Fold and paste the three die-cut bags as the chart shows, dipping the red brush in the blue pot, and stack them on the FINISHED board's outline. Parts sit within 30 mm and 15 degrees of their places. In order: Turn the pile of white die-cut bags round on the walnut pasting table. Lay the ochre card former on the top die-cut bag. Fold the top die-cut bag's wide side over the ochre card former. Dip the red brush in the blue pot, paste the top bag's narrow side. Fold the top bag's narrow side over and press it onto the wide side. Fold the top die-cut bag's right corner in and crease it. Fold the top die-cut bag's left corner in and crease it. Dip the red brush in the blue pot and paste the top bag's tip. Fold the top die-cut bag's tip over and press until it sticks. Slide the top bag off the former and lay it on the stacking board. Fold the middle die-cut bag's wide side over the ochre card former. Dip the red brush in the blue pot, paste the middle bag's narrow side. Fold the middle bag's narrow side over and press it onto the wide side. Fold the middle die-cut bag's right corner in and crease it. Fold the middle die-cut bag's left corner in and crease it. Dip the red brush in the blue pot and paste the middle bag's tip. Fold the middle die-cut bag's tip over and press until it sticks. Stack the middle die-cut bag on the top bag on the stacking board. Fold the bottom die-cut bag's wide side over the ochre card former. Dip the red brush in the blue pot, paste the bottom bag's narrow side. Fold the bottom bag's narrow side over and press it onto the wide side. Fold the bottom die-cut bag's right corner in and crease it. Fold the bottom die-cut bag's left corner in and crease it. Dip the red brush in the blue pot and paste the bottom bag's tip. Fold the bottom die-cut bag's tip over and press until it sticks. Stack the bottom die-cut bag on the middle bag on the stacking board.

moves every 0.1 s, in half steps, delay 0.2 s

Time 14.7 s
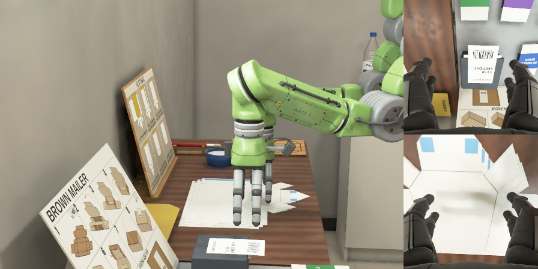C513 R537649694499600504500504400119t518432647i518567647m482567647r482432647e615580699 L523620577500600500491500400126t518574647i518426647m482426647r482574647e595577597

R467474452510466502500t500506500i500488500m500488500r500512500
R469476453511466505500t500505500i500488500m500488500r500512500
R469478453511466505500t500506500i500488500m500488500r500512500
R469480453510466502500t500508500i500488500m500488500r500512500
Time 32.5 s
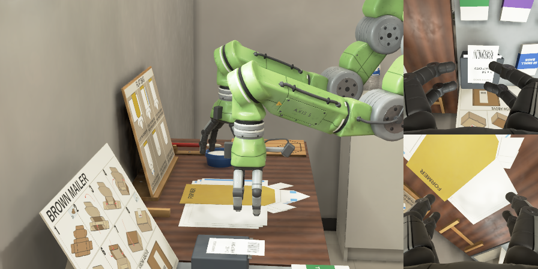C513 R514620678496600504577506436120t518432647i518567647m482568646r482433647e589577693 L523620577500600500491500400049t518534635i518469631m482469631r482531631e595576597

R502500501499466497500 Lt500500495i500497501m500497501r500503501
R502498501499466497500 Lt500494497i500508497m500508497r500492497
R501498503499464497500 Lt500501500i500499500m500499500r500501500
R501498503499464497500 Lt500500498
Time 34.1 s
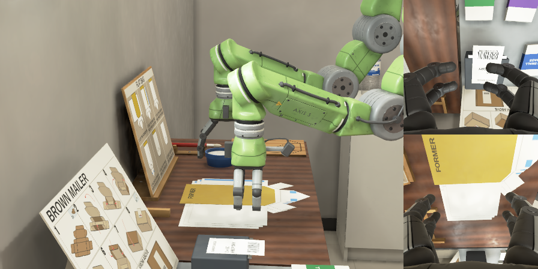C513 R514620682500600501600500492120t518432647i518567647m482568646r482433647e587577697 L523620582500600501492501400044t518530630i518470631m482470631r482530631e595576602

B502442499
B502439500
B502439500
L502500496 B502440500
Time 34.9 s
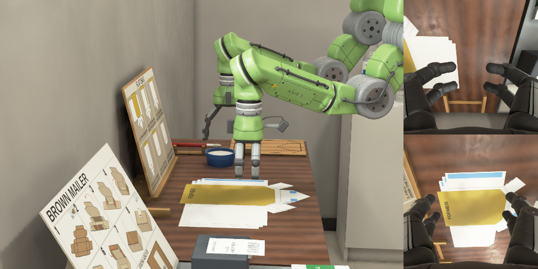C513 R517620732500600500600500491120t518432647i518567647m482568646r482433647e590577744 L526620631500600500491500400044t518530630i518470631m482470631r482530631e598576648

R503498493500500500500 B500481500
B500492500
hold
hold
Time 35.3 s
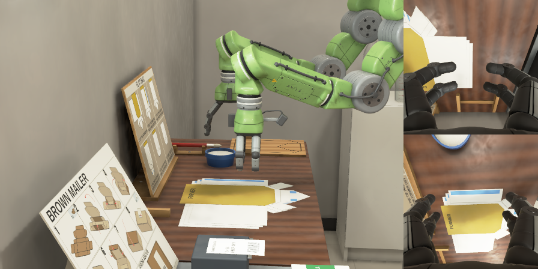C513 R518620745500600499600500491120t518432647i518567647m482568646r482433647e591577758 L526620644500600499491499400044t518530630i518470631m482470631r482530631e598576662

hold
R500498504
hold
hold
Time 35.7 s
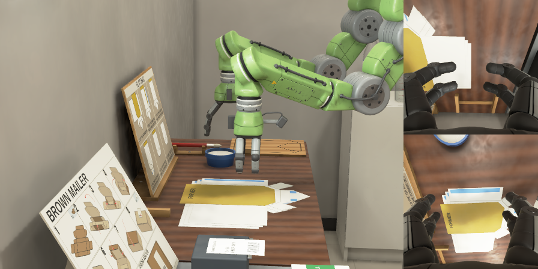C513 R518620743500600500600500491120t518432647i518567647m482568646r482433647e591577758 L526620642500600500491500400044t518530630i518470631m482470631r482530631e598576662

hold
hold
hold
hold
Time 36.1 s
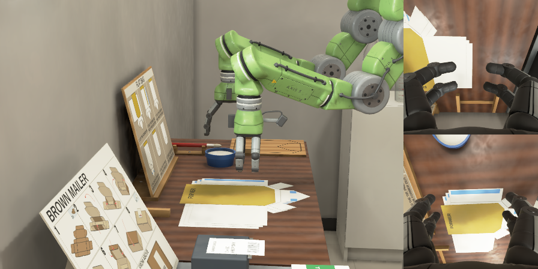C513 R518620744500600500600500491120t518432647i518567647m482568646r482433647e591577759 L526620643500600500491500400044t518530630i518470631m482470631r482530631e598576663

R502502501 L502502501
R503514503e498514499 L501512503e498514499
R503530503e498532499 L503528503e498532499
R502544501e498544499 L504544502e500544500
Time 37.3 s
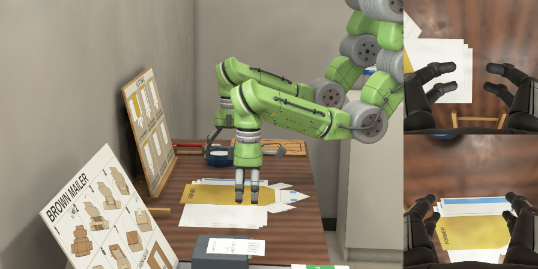C513 R518640744500600500600500491120t518432647i518567647m482568646r482433647e591595759 L526641643500600500491500400044t518530630i518470631m482470631r482530631e599594663

L502510501
R502500501
L502498501
hold
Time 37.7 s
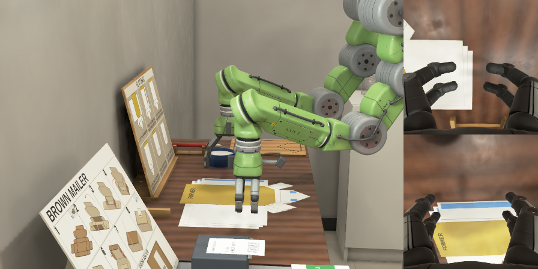C513 R518645744500600500600500491120t518432647i518567647m482568646r482433647e591603759 L526645643500600500491500400044t518530630i518470631m482470631r482530631e598601663

hold
R517520497 L486506535502500501500
R529540493500498500500 L471510570504498500500
R523540497 L464512585504498500500
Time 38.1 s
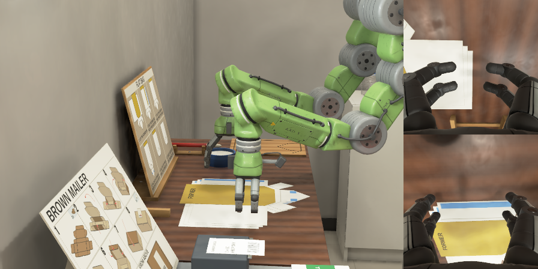C513 R518645743500600500600500491120t518432647i518567647m482568646r482433647e591602759 L526645643500600500491500400044t518530630i518470631m482470631r482530631e598601663

R511530500 L463512587504500500500
R502520501 L463512587504500500500
R502514501 L463512587506498501500
R503506499 L464512585506498501500
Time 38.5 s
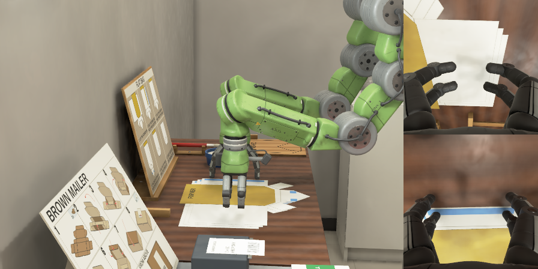C513 R522653743500600500600500492120t518432647i518567647m482568646r482433647e595605759 L518648661501600503492503400044t518530630i518470631m482470631r482530631e594602664

R504504500 L464512585506498501500
Rr500499500 L464512585506500501500
L465514578506500501500
L477520551
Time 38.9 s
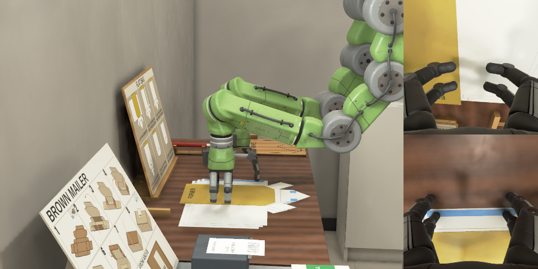C513 R522654743500600500600500492120t518432647i518567647m482568646r482432647e596605759 L510651680501600506493506400044t518530630i518470631m482470631r482530631e586602668

L494526519
L502526501
L503518499
L500508504
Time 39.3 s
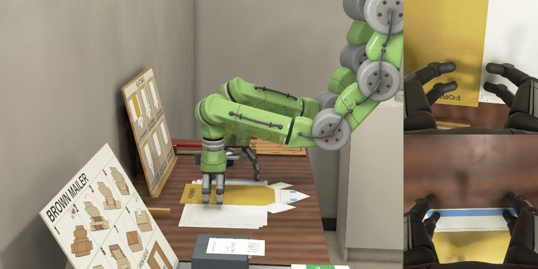C513 R521654743500600499600500492120t518432647i518568647m482568646r482432647e596605759 L506656689502600508493508401044t518530630i518470631m482470631r482530631e581601671

Rm500500501 L502504510
L501504512500502500500t500500501
L502502510
L502500501
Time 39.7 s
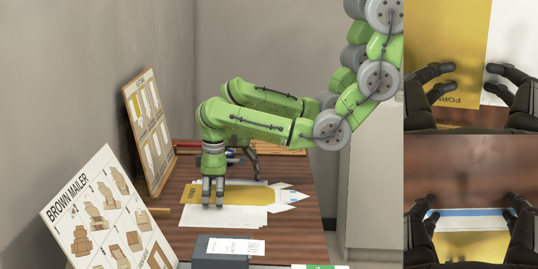C513 R522654743500600499600500492120t518432647i518568647m482568647r482432647e596605759 L506657690501600508493508401044t518530630i518470631m482470631r482530630e581602671

L503494488
L502476481r500500501
Rm500499500 L500458485502502501500
L500466491
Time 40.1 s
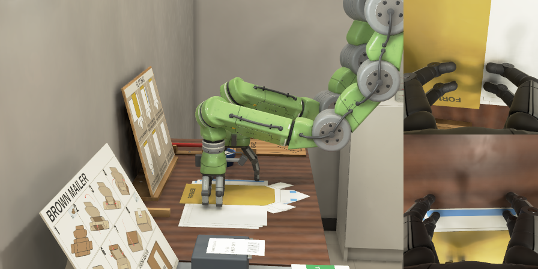C513 R521654743500600499600500492120t518432647i518568647m482568647r482432647e595605759 L506657690501600508492508401044t518530631i518470631m482470631r482530631e581602671

hold
Rm500499500
hold
L501498494500498500500
R504502502m500499500 L505500465498490504500
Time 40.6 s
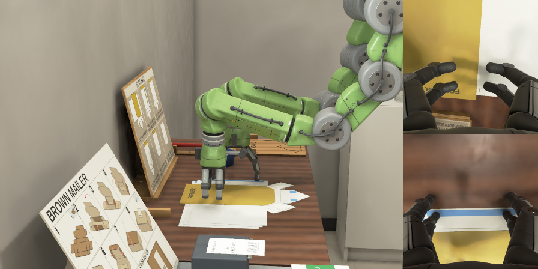C513 R521654743500600499600500492120t518432647i518568647m482568647r482432647e596605759 L506651687501600509492509401044t518530631i518470631m482470631r482530631e581601671

R503500503 L509502432499482508500
R505498504 L512504415499480508500
R505496504 L511504413498478510500
R503496503 L511504417498478510500
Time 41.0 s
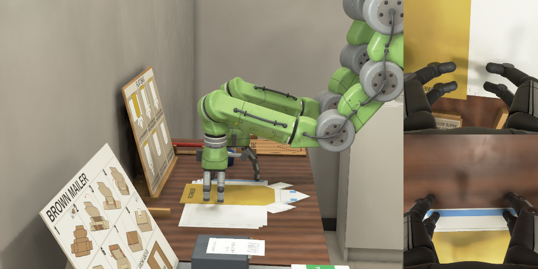C513 R521654743500600499600500492120t518432647i518568647m482568646r482431647e596605759 L506651680497600508498508400044t518530631i518470631m482470631r482530631e584602668

R502496505r500501500 L511504417496478509500
R502494505 L511504417496478509500
L510506423496480509500
R501494503 L506512452498488505500
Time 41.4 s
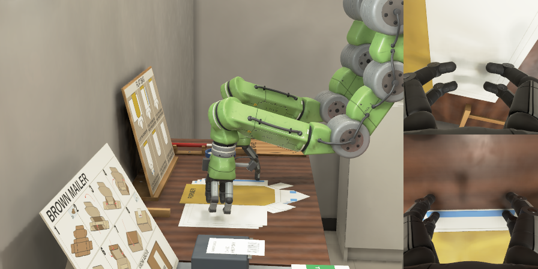C513 R522654744500600500600500492120t518432647i518568647m482568646r482432647e596605760 L508652662489599506514508401044t518530631i518470631m482470631r482530631e590604664

R502494505 L503518484
R502494505 L502516501
R502496505 L502512505
R503496503 L502506510
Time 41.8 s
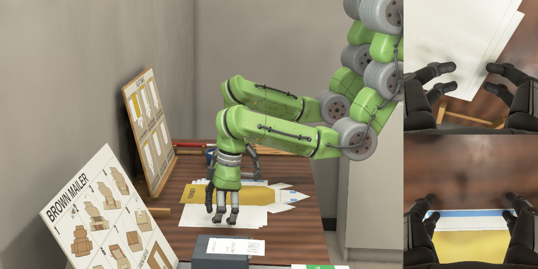C513 R522652744500600500600500492120t518432647i518568647m482568646r482432647e596605760 L509655651485599504522507403044t518530631i518470631m482470631r482530631e593605663

R503496503 L503502512
R503494503 L504502515r500500499
R503496503 L503502517
R503506503 L503502517
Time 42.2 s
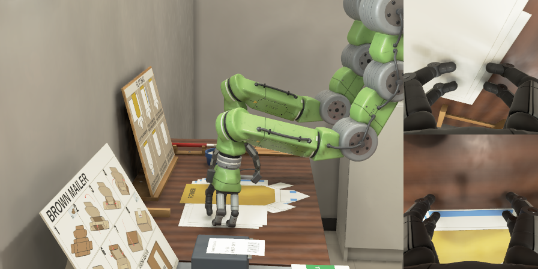C513 R522652745500600500600500492120t518432647i518568647m482568646r482432647e596605760 L509657652485599503522507403044t518530630i518470631m482470631r482530631e594606663

R502514501 L502502514
R502516501 L504500506
R502512501 L503500499
R502506501
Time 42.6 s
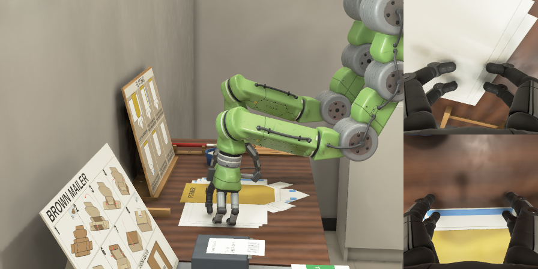C513 R522653746500600500600500492120t518432647i518568647m482568646r482432647e596605760 L509657655485599503522507403044t518530630i518470631m482470631r482530630e594606664

hold
Rm500501500
hold
R503502499
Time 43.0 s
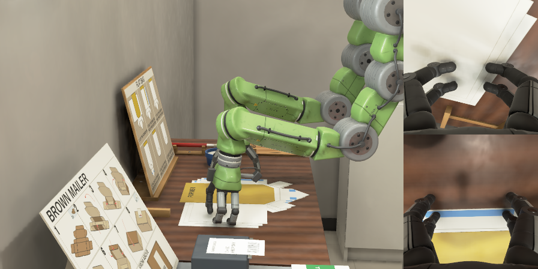C513 R522654746500600500600500492120t518432647i518568647m482568646r482432646e597605760 L509657655485599503522507403043t518529630i518470631m482470631r482530630e594606664

R503494499r500499500 L503496499
R502486501 L501488498t500501501
R501484503m500499500 L502480495500498500500t500501500
L503480493
R503496503r500501500 L502496495
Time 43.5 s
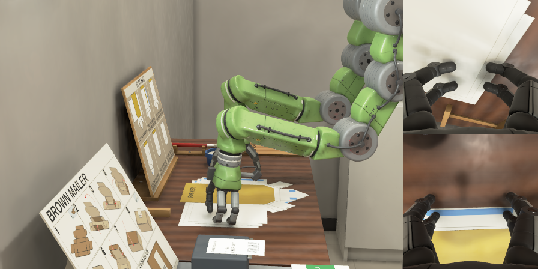C513 R522652746500600500600500492120t518432647i518568647m482569646r482431646e596605760 L509655655485599504522507403044t518530631i518470631m482470631r482530630e594606664

R500498504 L502512501
R500498504 L501516503t500499500
R500498504 L501512503
R502496505 L503506508
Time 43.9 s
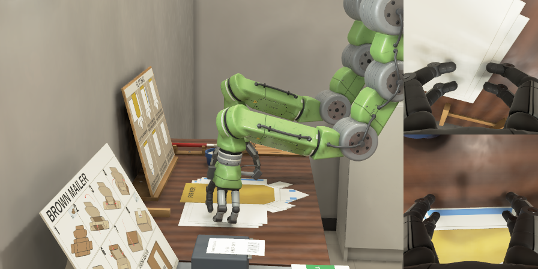C513 R522652746500600500600500492120t518432647i518568647m482567646r482432646e596605760 L509656654486599504523507403045t518531631i518470631m482470631r482530630e594606663

R502496505 L504502515
R502496505 L504502520
R500498504 L503500519
R499506502 L503500508t500501500
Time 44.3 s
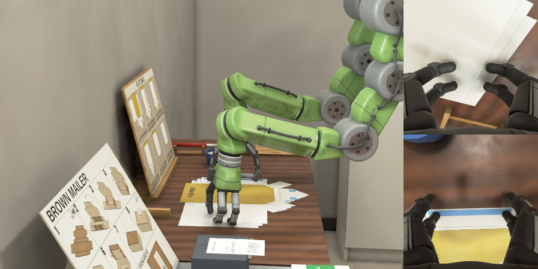C513 R522651747500600500600500492120t518432647i518568647m482567646r482432647e596605760 L509657656485599503523507403044t518530630i518470631m482470631r482530630e594606664

R499514502 L501500498
R502516501
R503512499 L501500498t500501501
R503506499 L503500499
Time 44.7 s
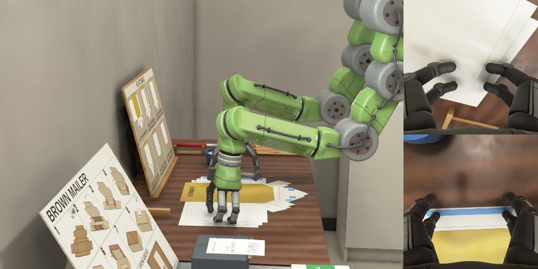C513 R522653748500600500600500492120t518432647i518568647m482567646r482432646e596605760 L509657657486599503523507403044t518530630i518470631m482470631r482530630e595606664

hold
hold
hold
R502504501 L502502501500498500500
Rm500501501
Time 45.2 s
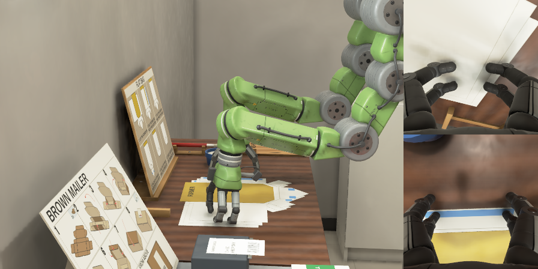C513 R522654748500600500600500492120t518432647i518568647m482568646r482432646e596605761 L510657657485599503523507403044t518530630i518470631m482470631r482530630e594606664

L502502505
Rr500499501 L503500508504498502500t500501501
L504494506514498504500
L503490503525500507500
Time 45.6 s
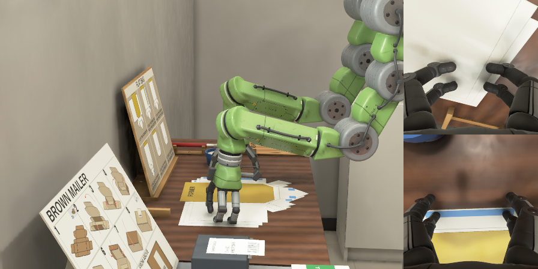C513 R522654748500600499600500492120t518432647i518568647m482568647r482433646e596605761 L509657657486599503524506403044t518530630i518470631m482470631r482530630e594606664

Rr500499500 L504486502525500507500t500499501
L503480503517500506500
Rm500499499 L501464507
Rr500499499 L502448514t500496499
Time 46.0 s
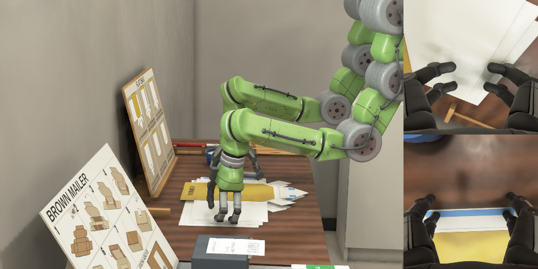C513 R522654748500600499600500492120t518432647i518568647m482569647r482432647e596605761 L510654658482597517524522405047t518533632i518470631m482470631r482530630e596606663

L502436525t500495498
Rr500501500 L502428534498500499500t500496498
Rr500502500 L503428541496500498500t500497498
Rm500498501 L502432549495500498500t500499499
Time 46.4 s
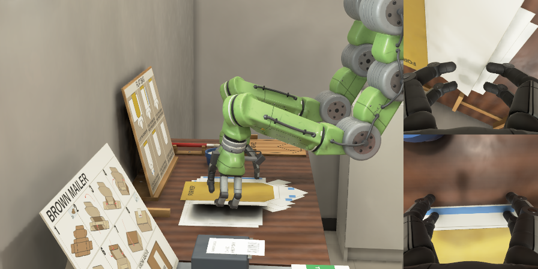C513 R522654748500600500600500492120t518432647i518568647m482569646r482430646e596605761 L510643661481596519524523406044t518530631i518470631m482470631r482530630e595605663

Rr500503501 L503438556493498497500
Rr500503501 L505444566493500497500
Rt500501500 L504454579494510499500
Rr500504501 L504464588496518498500
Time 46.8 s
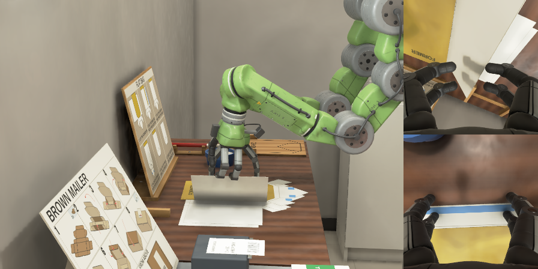C513 R522654748500600500600500492120t518432647i518568647m482569646r482430646e596605761 L511629672482597514525518405043t518529630i518470631m482470631r482530630e592602665

Rm500497502 L507478591496520498500t500501501
Rr500504502e500502500 L511488588496520498500e492482523
R504504500r500504502 L509500577498518499500
Rr500504502 L509510563500514500500
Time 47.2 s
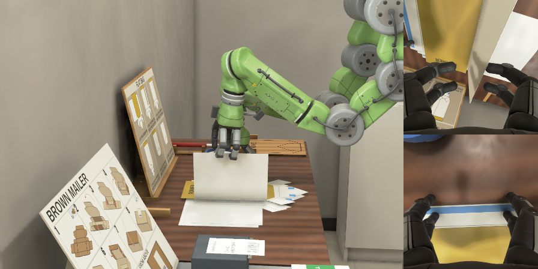C513 R521654748500600500600500492120t518432646i518568647m482569646r482431646e596605761 L512623690485598512513514402043t518529630i518470631m482470631r482530630e589598670

Rm500496501 L508516556502510501500
Rr500505501 L507518553502510501500
L506522549502510501500
Rm500496501 L507530547502512501500
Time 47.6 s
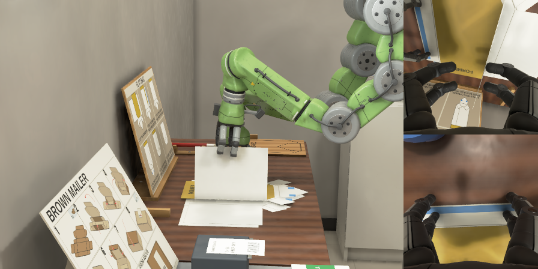C513 R522654748500600499600500492119t518433647i518568647m482569647r482431647e596605761 L513625704486598513504513401044t518530631i518470631m482470631r482530630e588597674

L508534545504512502500
Rm500495501 L507538547504510500500
L506556555507506499500
Rr500505501 L505576562509502500500
